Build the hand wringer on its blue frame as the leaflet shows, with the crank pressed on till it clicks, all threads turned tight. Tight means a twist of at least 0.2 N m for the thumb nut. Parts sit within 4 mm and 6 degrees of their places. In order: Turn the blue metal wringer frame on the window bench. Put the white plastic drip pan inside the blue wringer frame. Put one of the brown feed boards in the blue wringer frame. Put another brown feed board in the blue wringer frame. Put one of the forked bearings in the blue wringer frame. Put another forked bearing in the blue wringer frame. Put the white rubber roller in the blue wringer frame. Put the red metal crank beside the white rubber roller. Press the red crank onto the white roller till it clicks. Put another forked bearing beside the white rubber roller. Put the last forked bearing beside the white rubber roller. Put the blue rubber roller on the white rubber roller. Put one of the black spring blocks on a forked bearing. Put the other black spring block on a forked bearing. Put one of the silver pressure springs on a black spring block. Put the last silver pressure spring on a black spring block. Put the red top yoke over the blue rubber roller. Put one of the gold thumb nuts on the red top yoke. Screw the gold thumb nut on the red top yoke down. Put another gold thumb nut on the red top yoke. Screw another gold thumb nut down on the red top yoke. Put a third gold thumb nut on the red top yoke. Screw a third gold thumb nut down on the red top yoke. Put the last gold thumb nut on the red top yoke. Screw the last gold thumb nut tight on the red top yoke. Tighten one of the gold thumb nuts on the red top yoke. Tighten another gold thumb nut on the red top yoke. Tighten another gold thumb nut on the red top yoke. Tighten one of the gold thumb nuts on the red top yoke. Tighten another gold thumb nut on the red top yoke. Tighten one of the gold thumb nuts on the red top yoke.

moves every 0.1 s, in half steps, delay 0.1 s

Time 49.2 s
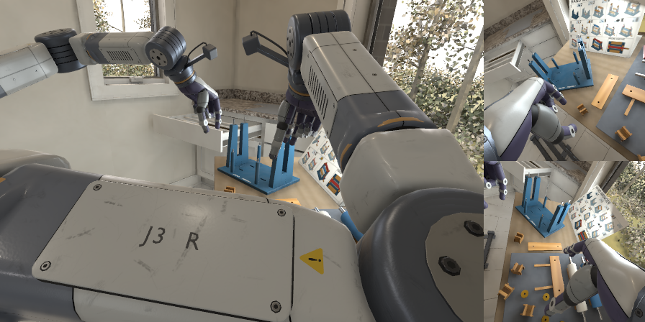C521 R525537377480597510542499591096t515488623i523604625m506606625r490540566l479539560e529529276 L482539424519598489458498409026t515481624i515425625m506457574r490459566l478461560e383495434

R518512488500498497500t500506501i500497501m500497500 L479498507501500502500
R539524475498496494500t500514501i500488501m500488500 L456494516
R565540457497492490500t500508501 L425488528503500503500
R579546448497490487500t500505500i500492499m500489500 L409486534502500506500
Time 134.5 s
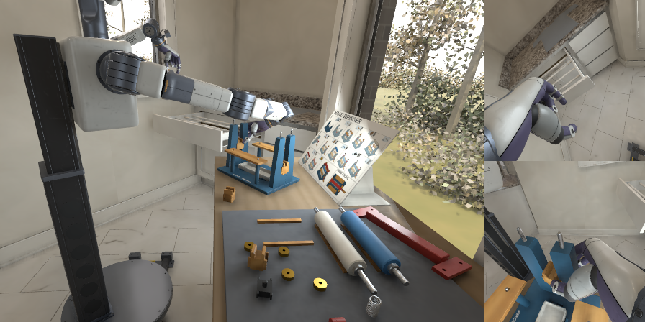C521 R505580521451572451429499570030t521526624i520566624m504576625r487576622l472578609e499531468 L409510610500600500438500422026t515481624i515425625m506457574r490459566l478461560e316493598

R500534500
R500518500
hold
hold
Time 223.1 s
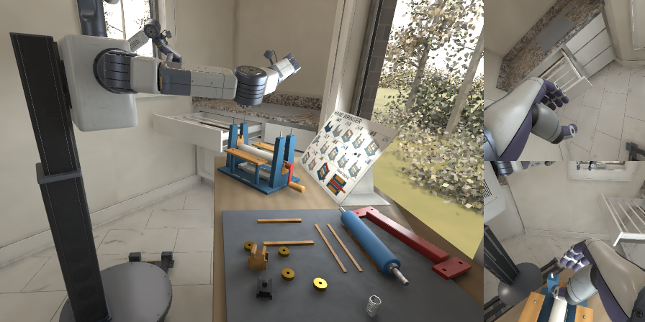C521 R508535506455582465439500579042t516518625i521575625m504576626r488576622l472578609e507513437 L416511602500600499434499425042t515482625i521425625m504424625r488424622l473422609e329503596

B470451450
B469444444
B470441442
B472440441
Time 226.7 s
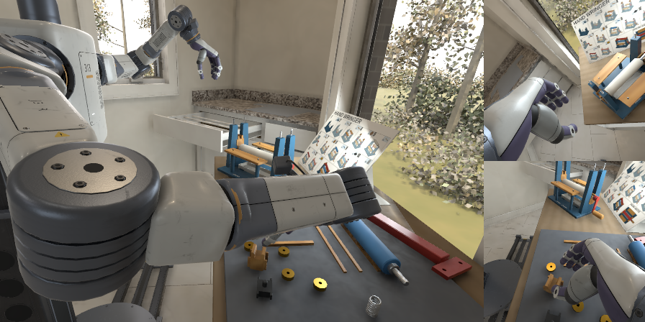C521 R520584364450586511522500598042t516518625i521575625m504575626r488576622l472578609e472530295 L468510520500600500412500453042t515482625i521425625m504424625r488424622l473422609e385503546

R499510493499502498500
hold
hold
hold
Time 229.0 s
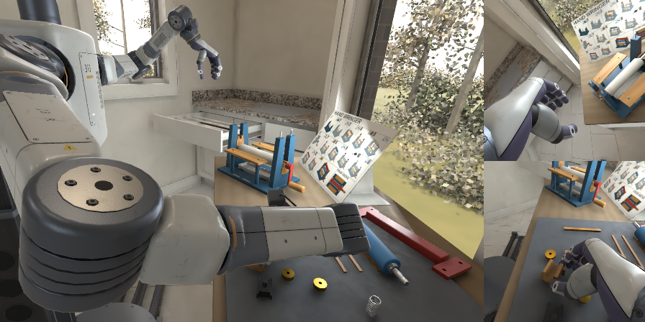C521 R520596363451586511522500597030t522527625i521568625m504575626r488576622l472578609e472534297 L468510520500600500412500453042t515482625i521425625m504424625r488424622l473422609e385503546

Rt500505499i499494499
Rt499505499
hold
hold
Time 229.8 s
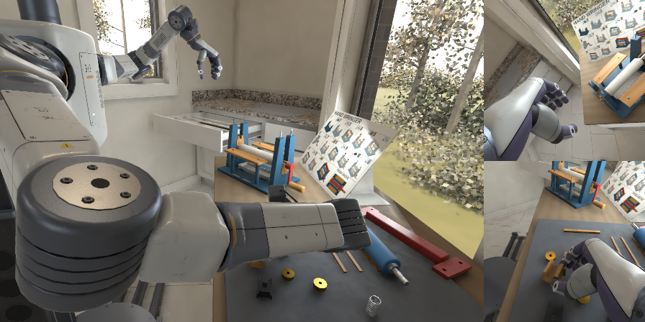C521 R520592363451586511522500597030t521527625i520568626m504575626r488576622l472578609e472532296 L469510520500600500412500453042t515482625i521425625m504424625r488424622l473422609e385503546

R500454500
R500464500
R500478500
hold
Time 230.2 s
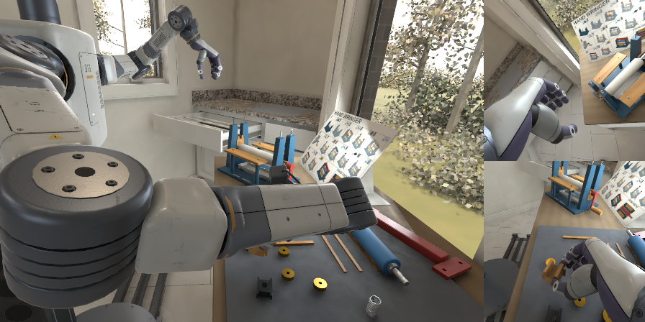C521 R520585363451586511522500597030t521527625i520568626m504575626r488576622l472578609e472530295 L468510520500600500412500453042t515482625i521425625m504424625r488424622l473422609e385503546

hold
hold
R503492516501508502500
R507482533501518502500
R510470554501530502500
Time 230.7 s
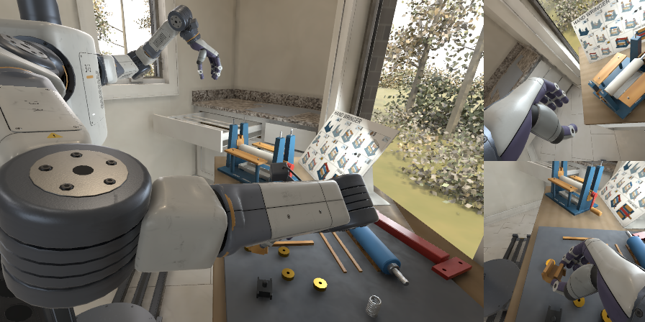C521 R520584365451586513525500597030t521527625i520568626m504575626r488576622l472578609e472530295 L469510520500600500412500453042t515482625i521425625m504424625r488424622l473422609e385503546

R512462565500538500500e498480491
R512458571502542499500
R513456572503544500500
R513458572503544500500
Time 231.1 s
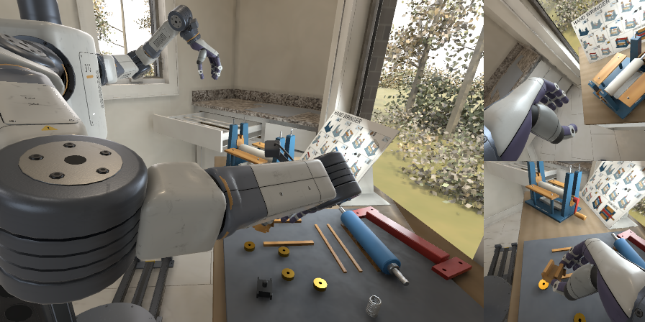C521 R523577377455586524548500588030t521527625i520568626m504575626r488576622l472578609e471527293 L468510520500600500412500453042t515482625i521425625m504424625r488424622l473422609e385503546

R514458574501544502500
R511460574501544502500
R511458574501544502500
R511458574503544500500
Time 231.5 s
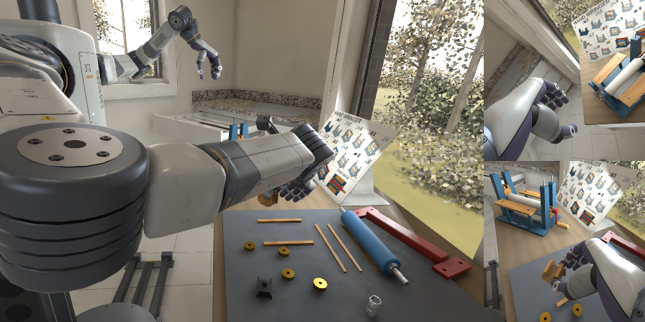C521 R526570392464585537571500571030t521527625i520568626m504575626r488576622l472578609e473524294 L469510520500600500412500453042t515482625i521425625m504424625r488424622l473422609e385503546

R513458575503544500500
R510458575503544500500
R510458575501542502500
R511458574500544500500
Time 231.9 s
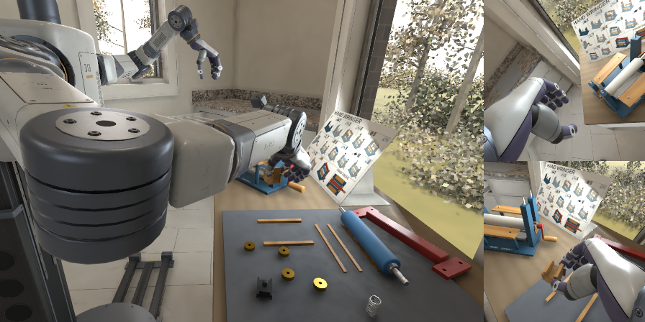C521 R528562406476585547588499548030t521527625i520568626m504575626r488576622l472578609e479522300 L468510520500600500412500453042t515482625i521425625m504424625r488424622l473422609e385503546

R513458575500544500500
R514456577502544499500e546498568
R514456577503544500500e547496576
R513458575503544500500e546494584
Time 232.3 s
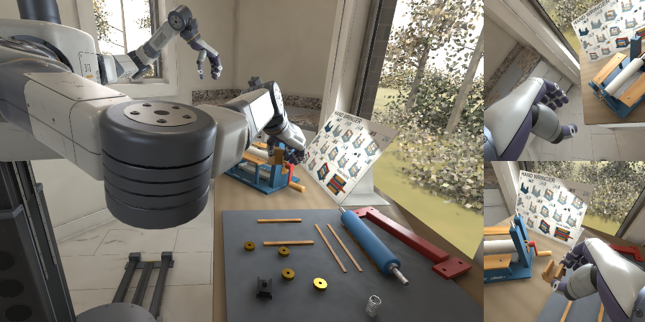C521 R531553421490585552597498522030t521527625i520568626m504575626r488576622l472578609e487521312 L468510520500600500412500453042t515482625i521425625m504424625r488424622l473422609e385503546

R511458576502546499500e546490597
R511458576502544499500
R509458578502544499500
R511458579502544499500
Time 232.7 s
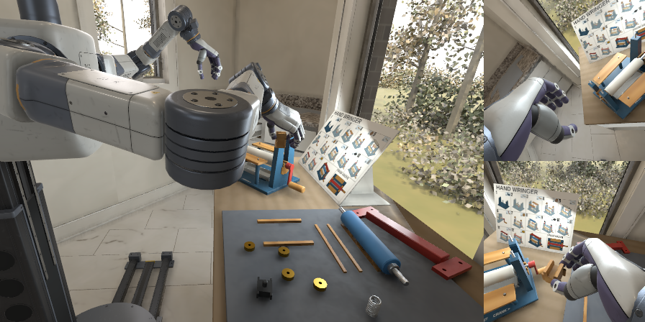C521 R534545435505584554600498494030t521527625i520568626m504575626r488576622l472578609e495519331 L468510520500600500412500453042t515482625i521425625m504424625r488424622l473422609e385503546

R511460579500544500500
R512460578500544500500
R509460578500544500500
R509458578500542497500e496464630
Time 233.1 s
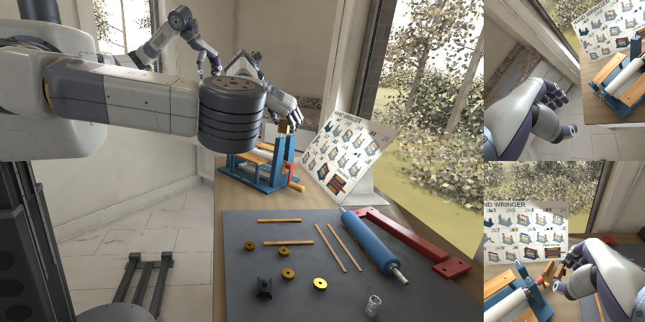C521 R537538450521584551594498465030t521527625i520568626m504575626r488576622l472578609e499515356 L469510520500600500412500453042t515482625i521425625m504424625r488424622l473422609e385503546

R511460579500542497500e485458634
R512474578500542497500e475462634
R510496572500540500500e468470622
R505540550500528500500e474490578
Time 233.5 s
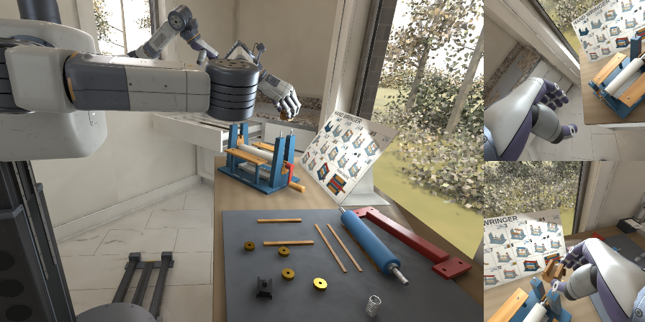C521 R539531464535583543581497441030t521527625i520568626m504575626r488576622l472578609e495508380 L468510520500600500412500453042t515482625i521425625m504424625r488424622l473422609e386504546

R503572523502514499500e488514539
R503584503
R503564497
R502534499
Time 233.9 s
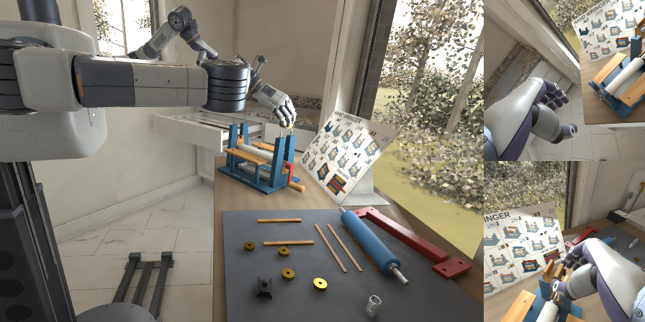C521 R540543469539583540575497433030t521527625i520568626m504575626r488576622l472578609e493512385 L468510520500600500412500453042t515482625i521425625m504424625r488424622l473422609e386504546

R498514501
hold
hold
hold
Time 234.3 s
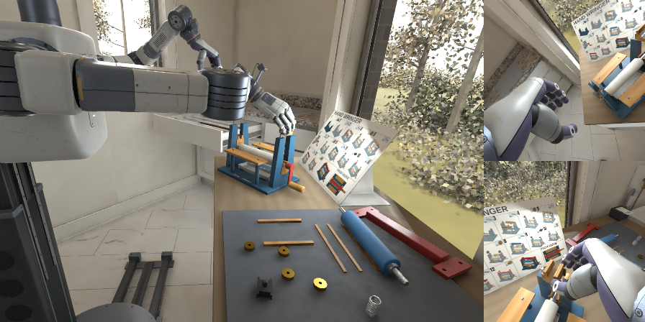C521 R540546469539583540575497434030t521527625i520568626m504575626r488576622l472578609e493513385 L468510520500600500412500453042t515482625i521425625m504424625r488424622l473422609e386504546

hold
R500502497
R502504496499502498500
R502508496
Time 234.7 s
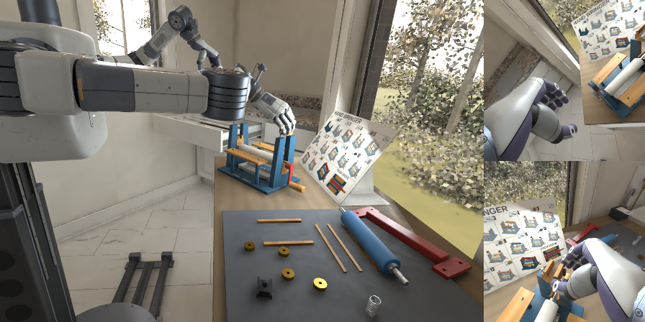C521 R540546469539583540575497434030t521527625i520568626m504575626r488576622l472578609e493514384 L469510520500600500412500453042t515482625i521425625m504424625r488424622l473422609e386504546

R502510499
R500512500
R500510500
hold
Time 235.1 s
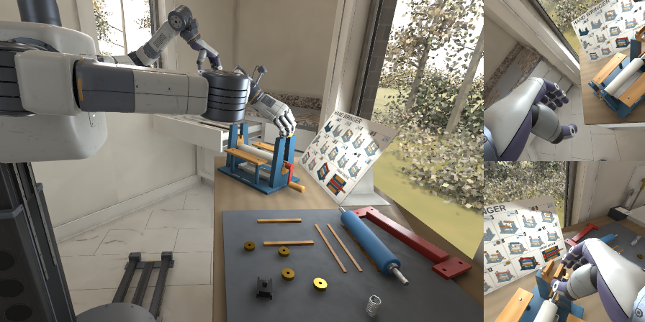C521 R540548468540583539574496433030t521527625i520568626m504575626r488576622l472578609e493515385 L469510520500600500412500453042t515482625i521425625m504424625r488424622l473422609e386504546

R500502500
hold
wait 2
R498500501502498499500
R498502501
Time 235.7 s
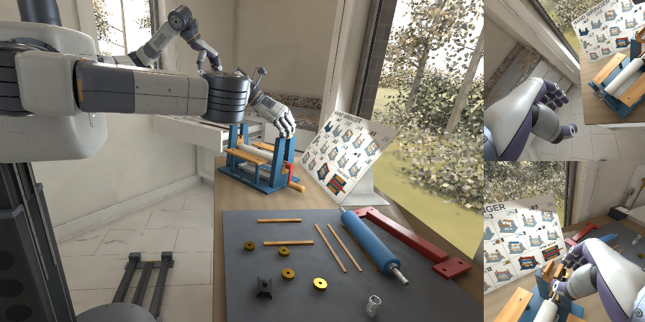C521 R540549468540583539574496433030t521527625i520568626m504575626r488576622l472578609e493515384 L468510520500600500412500453042t515482625i521425625m504424625r488424622l473422609e386504546

R500506500
R502508499
R502508499
hold
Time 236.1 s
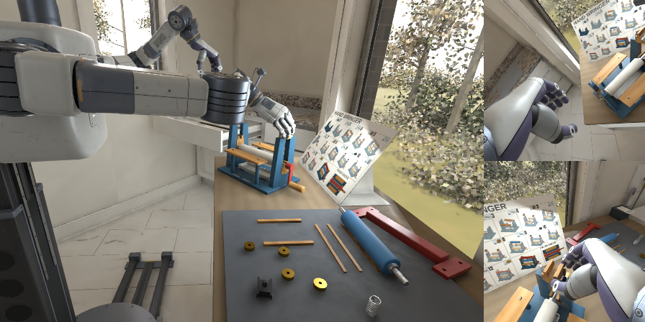C521 R540550468540582540575496434030t521527625i520568626m504575626r488576622l472578609e493516384 L468510520500600500412500453042t515482625i521425625m504424625r488424622l473422609e386504546

R500502500
hold
hold
R500524500
R500546500
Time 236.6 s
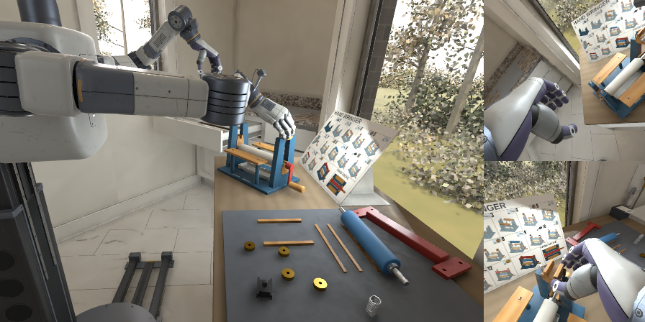C521 R540550468540582540575496434030t521527625i520568626m504575626r488576622l472578609e493517384 L468510520500600500412500453042t515482625i521425625m504424625r488424622l473422609e386504546

R500568500e494532499
R502570499e494530502
R502570499e494528505
R500566500
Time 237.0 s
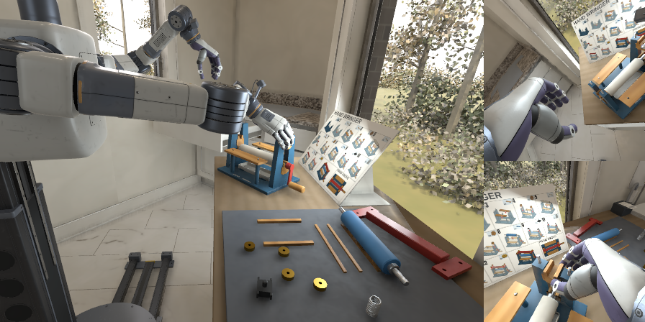C521 R541563468540582540575496434030t521527625i520568625m504575626r488576622l472578609e492523384 L469510520500600500412500453042t515482625i521425625m504424625r488424622l473422609e385503546

R500550500
R500538500
R500520500
hold
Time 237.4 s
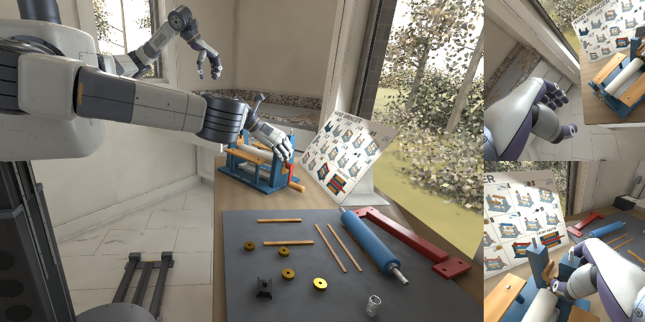C521 R541572468540582540575496434030t521527625i520568625m504575626r488576622l472578609e491527385 L469510520500600500412500453042t515482625i521425625m504424625r488424622l473422609e385503546

hold
hold
R500486500t501500500i501500500
R500470500t500499500i501500500
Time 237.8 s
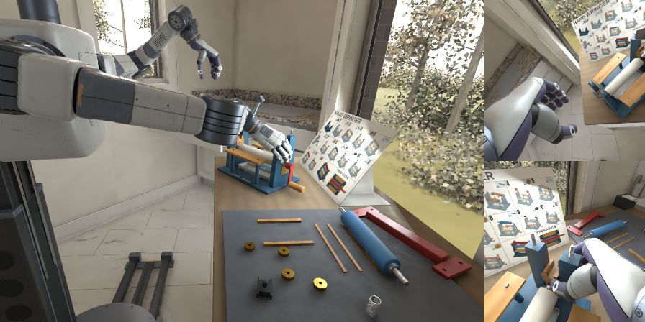C521 R541572468540582540575496434030t521527625i520568626m504575626r488576622l472578609e491527385 L468510520500600500412500453042t515482625i521425625m504424625r488424622l473422609e385503546

R500448500i500501500m500501500r500501500l500501500
R500434500t500497500i499503500m500504500r500504500l500504500
R500422500t500496500i499505500m500506500r500506500l500506500e509458498
R500418500t497494500i500506500m500502500r500502500l500502500e508450501
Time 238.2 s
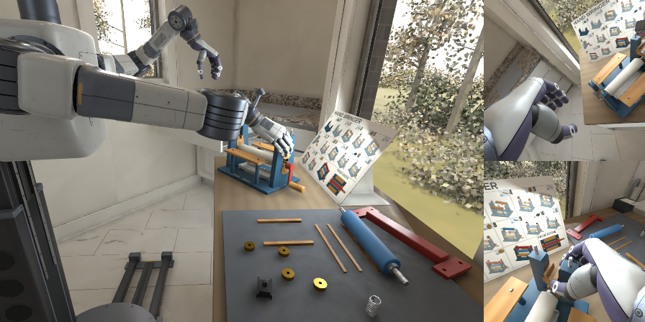C521 R541562468540582540575496434035t521524625i520570626m504578626r488579622l472581609e492521384 L468510520500600500412500453042t515482625i521425625m504424625r488424622l473422609e385503546

R500430500t496495500m500496500r500496500l500496500
R500450500t496497500
R502476499t497498500
hold
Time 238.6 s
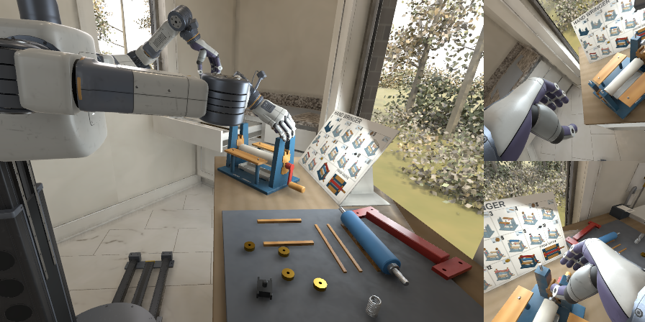C521 R541550468540582540575496434042t517519625i520575626m504576626r488577622l472578609e493515384 L468510520500600500412500453042t515482625i521425625m504424625r488424622l473422609e385503546

Ri501500500
R500500500
hold
Rt499499500i500501500
Rt499493501i500509502m500505501r500495498l500499500
Rt499482501i501519501m501515501r500480487l503484497
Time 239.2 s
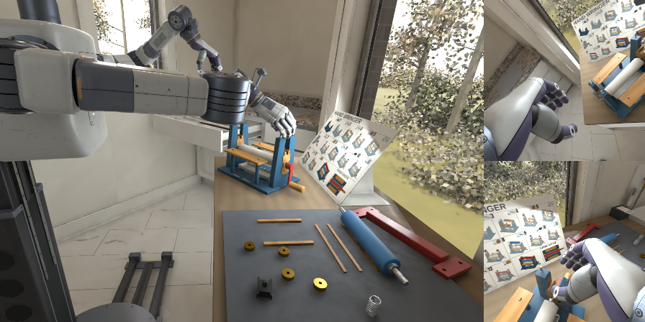C521 R541550468540582540575496434046t515516625i521578626m504576626r488575622l472578609e493515384 L468510520500600500412500453042t515482625i521425625m504424625r488424622l473422609e385503546

Rt500475499i502525499m502525501r502464463l506465481
Rt500477497i502520497m502525499r502471455l506465463
Rr502486464l506480458
Rr501498483l501495471
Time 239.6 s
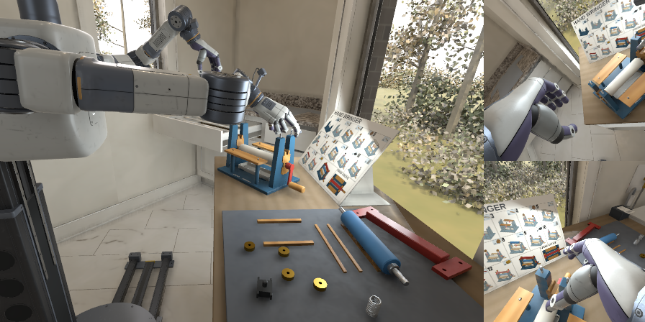C521 R541550468540582540575496434096t515489624i523604625m506604626r490539575l479539574e493515384 L468510520500600500412500453042t515482625i521425625m504424625r488424622l473422609e385503546

Ri500502499
Rr500501495l500501495
R498484501499498498500t500511502i500489501m500489500
R497452505497494500500
